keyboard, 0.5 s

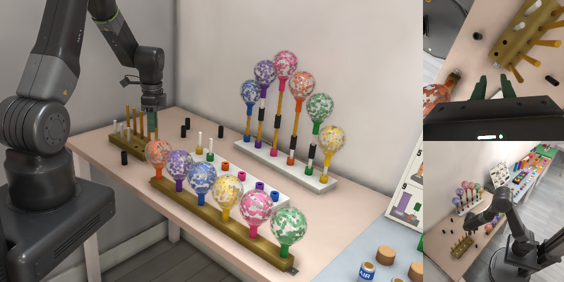R -171 532 1200, 1 100 0, 6 0 100, 30. Base. Camera 661, 2 43 90, 100 -4 0

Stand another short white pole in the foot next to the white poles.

> a85 f22 w66 e1
